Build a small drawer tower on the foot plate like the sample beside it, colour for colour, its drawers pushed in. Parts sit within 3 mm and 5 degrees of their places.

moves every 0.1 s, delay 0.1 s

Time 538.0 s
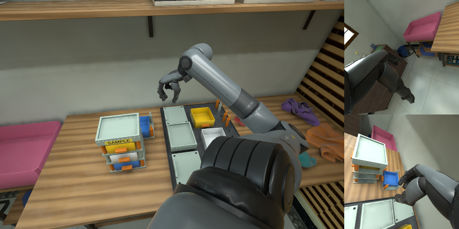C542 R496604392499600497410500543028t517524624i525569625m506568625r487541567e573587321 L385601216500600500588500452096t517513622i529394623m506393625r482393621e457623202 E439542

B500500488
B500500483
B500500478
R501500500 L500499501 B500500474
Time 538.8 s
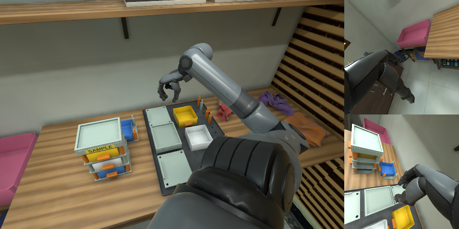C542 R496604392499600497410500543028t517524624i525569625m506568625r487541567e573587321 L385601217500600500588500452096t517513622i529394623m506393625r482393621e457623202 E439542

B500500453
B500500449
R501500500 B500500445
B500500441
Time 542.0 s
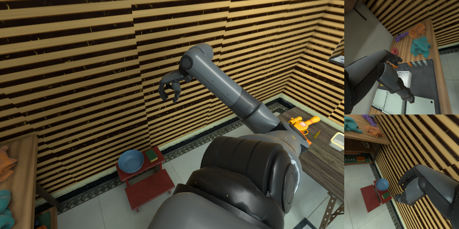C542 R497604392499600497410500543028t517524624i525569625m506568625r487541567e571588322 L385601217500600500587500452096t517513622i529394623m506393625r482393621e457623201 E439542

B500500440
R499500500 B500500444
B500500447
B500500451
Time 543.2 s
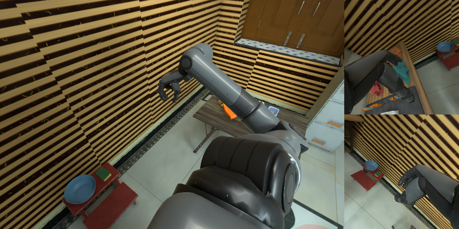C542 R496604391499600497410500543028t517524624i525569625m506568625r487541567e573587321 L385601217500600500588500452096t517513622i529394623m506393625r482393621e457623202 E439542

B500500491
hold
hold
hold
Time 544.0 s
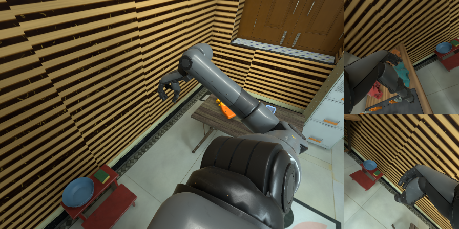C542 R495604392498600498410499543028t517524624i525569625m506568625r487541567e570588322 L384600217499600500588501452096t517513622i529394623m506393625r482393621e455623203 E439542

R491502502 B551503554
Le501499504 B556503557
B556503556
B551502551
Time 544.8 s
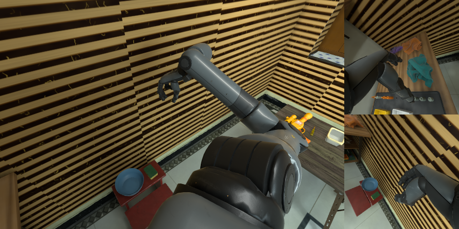C542 R496604391500600497410501543028t517524624i525569625m506568625r487541567e575587321 L385602216500600500587500452096t517513622i529394623m506393625r482393621e459623202 E439542

hold
R504499499
hold
hold
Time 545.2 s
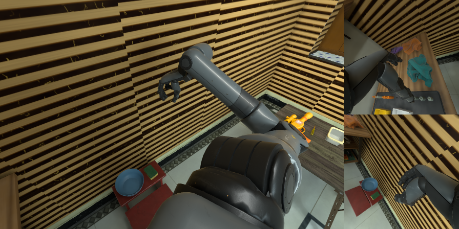C542 R496604392499600497410500543028t517524624i525569625m506568625r487541567e573587321 L385601217499600500588500452096t517513622i529394623m506393625r482393621e457623202 E439542

hold
hold
hold
hold
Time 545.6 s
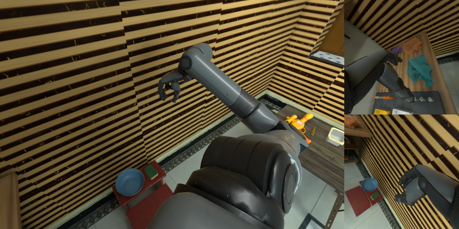C542 R496604392499600497410500543028t517524624i525569625m506568625r487541567e573587321 L385601217499600500588500452096t517513622i529394623m506393625r482393621e457623202 E439542

hold
E507500
E522501
E545501
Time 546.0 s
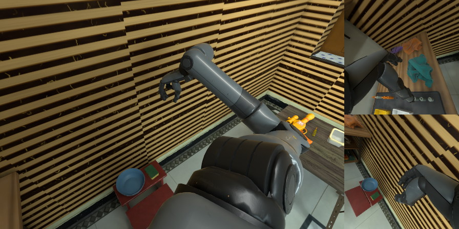C542 R501604392499600497411500545028t517524624i525569625m506568625r487541567e576587319 L385601220500600500586500449096t517513622i529394623m506393625r482393621e456623203 E441542

E570502
E595502
E618503
E638503
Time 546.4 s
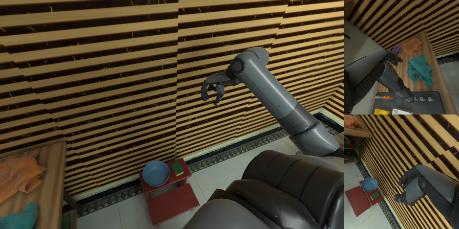C542 R559604380498600498433500574028t517524624i525569625m506568625r487541567e603587286 L389601262500600500562500421096t517513622i529394623m506393625r482393621e450623221 E462543

E654503
E666503
E674504
E677504
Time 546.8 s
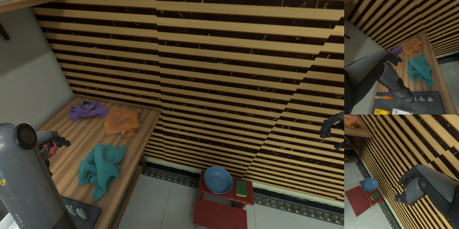C543 R643603307497600500497500600028t517524624i525569625m506568625r487541567e615587206 L436601326500600500497500400096t517513622i529394623m506393625r482393621e456623255 E502543

E676504
E670504
E660504
E646503
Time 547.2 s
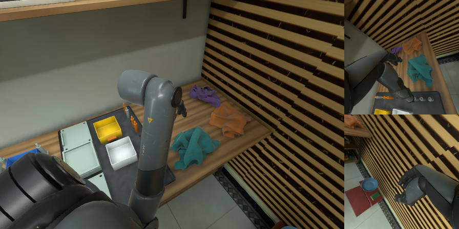C544 R657603188498600502566500575028t517524624i525569625m506568625r487541567e568587134 L520600344500600500429500430096t517513622i529394623m506393625r482393621e486622279 E546544

E627503
E605502
E581502
E555501
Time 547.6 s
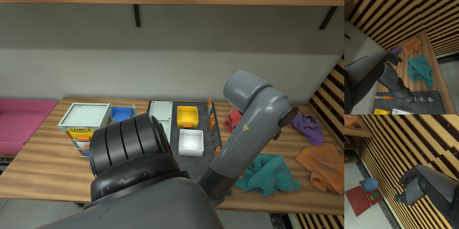C545 R617603118499600503594500534028t517524624i525569625m506568625r487541567e513586113 L572600320500600500404500472096t517513622i529394623m506393625r482393621e511622280 E574545

hold
hold
hold
hold
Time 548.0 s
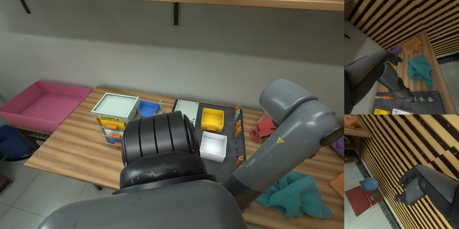C545 R605603106499600503597500524028t517524624i525569625m506568625r487541567e501586113 L581600312500600500402500482096t517513622i529394623m506393625r482393621e516622278 E580545

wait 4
Lr500505501
Lr502527499
Lr505559479
Lr504560453
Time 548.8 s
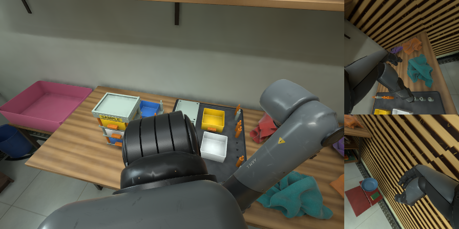C545 R605603106499600503597500524028t517524624i525569625m506568625r487541567e501586113 L581600312500600500402500482096t517513622i529394623m506393625r485422619e516622278 E580545

Lr502538449
hold
Lr500501487
Lr500499495
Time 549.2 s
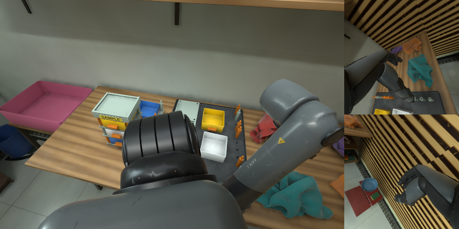C545 R605603106499600503597500524028t517524624i525569625m506568625r487541567e501586113 L581600312500600500402500482096t517513622i529394623m506393625r487460569e516622278 E580545

hold
L501503503499498501500
L502510509498494504500e498501508
L503517517497489507500e496502516
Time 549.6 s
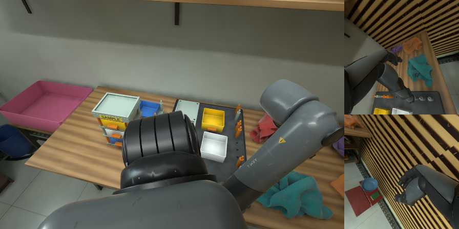C545 R605603106499600503597500524028t517524624i525569625m506568625r487541567e501586113 L582602314498600499402497478096t517513622i529394623m506393625r487459566e516622280 E580545

L503524526497484509500e495503521
L502531535496478511500e494502525
L498537545496472513500e492501531
L493540555496467513500e490499536
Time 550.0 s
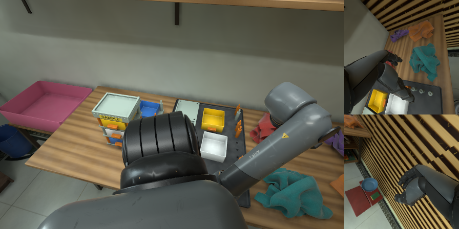C545 R605603106499600503597500524028t517524624i525569625m506568625r487541567e501586113 L582615328483598489416480449096t517513622i529394623m506393625r487459566e513623291 E580545

L486541566497462513500e489497540
L477539576499457512500e487494542
L467536584501453511500e485491544
L457530589504450509500e484487544
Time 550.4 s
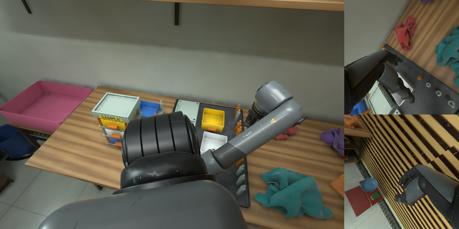C545 R605603106499600503597500524028t517524624i525569625m506568625r487541567e501586113 L572632360477593472468466412096t517513622i529394623m506393625r487459566e508620309 E580545

L448522591507448507500e484484543
L440513589509448505500e483481542
L434504584511449503500e484478539
L432496576512452502500e485477535
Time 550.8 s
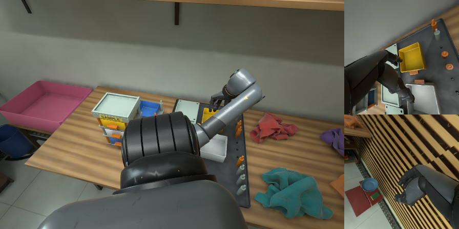C545 R605603106499600503597500524028t517524624i525569625m506568625r487541567e501586112 L547639398493595470543475413096t517513622i529394623m506393625r487459566e502612327 E580545

L432490566513455502500e486476531
L436487555513459501500e487477526
L442485545512464500500e489478522
L451485534510471500500e491481518
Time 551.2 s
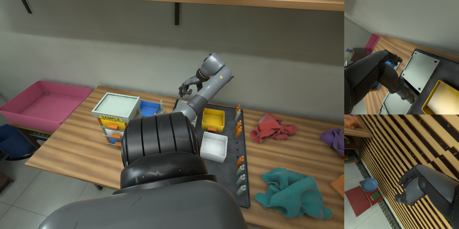C545 R605603106499600503597500524028t517524624i525569625m506568625r487541567e501586112 L520634424507599486587488452096t517513622i529394623m506393625r487459566e497602339 E580545

L461486525508477500500e493485513
L472490517506483500500e495489509
L483494509504490501500
L493497503502496501500
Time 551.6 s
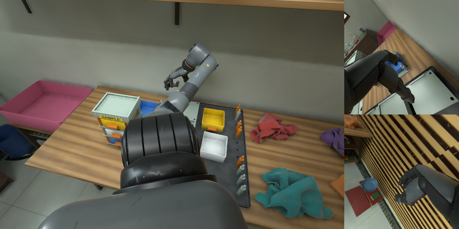C545 R605603106499600503597500524028t517524624i525569625m506568625r487541567e501586112 L507629432509600497597491476096t517513622i529394623m506393625r487459566e495596344 E580545

L499499500
hold
hold
hold
L500512500t500498501i500501501m500502500
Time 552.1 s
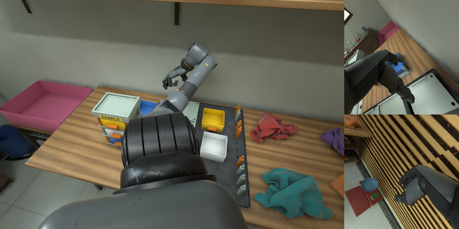C545 R605603106499600503597500524028t517524624i525569625m506568625r487541567e501586112 L506629432509600498597491477096t517513622i529394623m506393625r487459566e494596344 E580545

L500525500t500493502i499507501m500507500
L501536500t500489502i499511501m500512500
L501540501t500490501i499514501m500512500
L500539500t500488500i499512500m500512500
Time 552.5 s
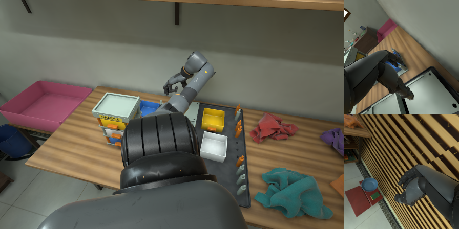C545 R605603106499600503597500524028t517524624i525569625m506568625r487541567e501586112 L507643432508600498597491476082t517503624i528405625m506404625r487459566e496599342 E580545

L500533500t500490500i499512500m500512500
L500524500t500490500i499511500m500512500
L500516500t500488500i499512500m500512500
L500508500t500489500i499512500m500512500
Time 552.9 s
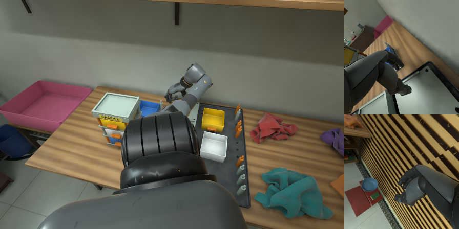C545 R605603106499600503597500524028t517524624i525569625m506568625r487541567e501586112 L507655432508600498597491476055t517491624i527420625m506418625r487459566e498600341 E580545

Lt500490500i499511500m500512500
Lt500491500i499506500m500505500
Lt500492500i500503500m500505500
Lt500493499i500505499m500505499
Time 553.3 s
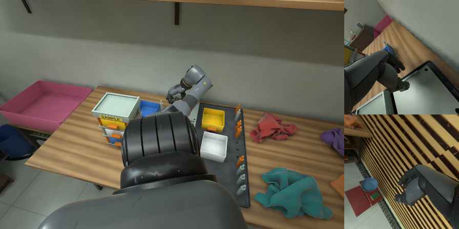C545 R605603106499600503597500524028t517524624i525569625m506568625r487541567e501586112 L507655432508600498597491476034t517479624i526430625m506428625r487459566e498600341 E580545

Lt500499500i500501500m500502500
Lt500496499i500502499m500502499
Lt499500500i500498500m500499500
L500502499t500498500i500502500m500502500
L500509498t500496501i500503501m500504501
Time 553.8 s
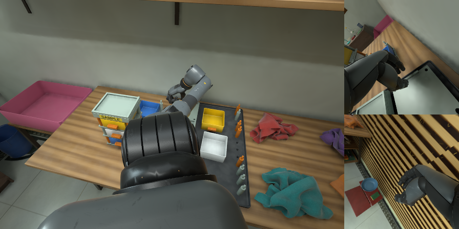C545 R605603106499600503597500524028t517524624i525569625m506568625r487541567e501586112 L507655432509600498597491476027t517475623i525432624m506431624r487459566e498600341 E580545

L499516498t500496500
L500518499t500495500i500505500m500505500
L500516500t500494500i499506500m500506500
L500510500i499506500
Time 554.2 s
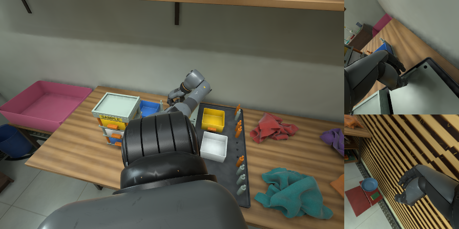C545 R605603106499600503597500524028t517524624i525569625m506568625r487541567e501586112 L507663432508600498597491476016t517470624i525437625m506437625r487459566e500600341 E580545

L500505500t500495500i499506500m500505500
Lt500495500i499507500m500506500
Lt500494500i499507500
Lt500494500m500506500
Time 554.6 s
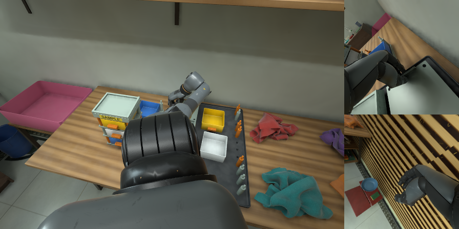C545 R605603106499600503597500524028t517524624i525569625m506568625r487541567e501586113 L507664432509600498597491476005t517465624i524444626m506443625r487459566e500600341 E580545

Lt500493499i500501499m500500499
Lt501491497i499507498m500504498
Lt503479492i499513495m500510495r500500498
Lt505468484i498520491m500516491r500500497
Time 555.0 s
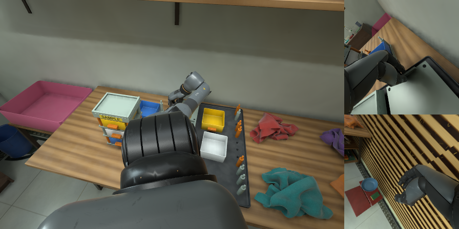C545 R605603106499600503597500524028t517524624i525569625m506568625r487541567e501586113 L507664432509600498597491476001t517463624i524445626m506445625r487459566e500600341 E580545

Lt505466482i498521490m500517490
Lt505465482i498521490r500500497
Lr500500497
hold
Lr500500497
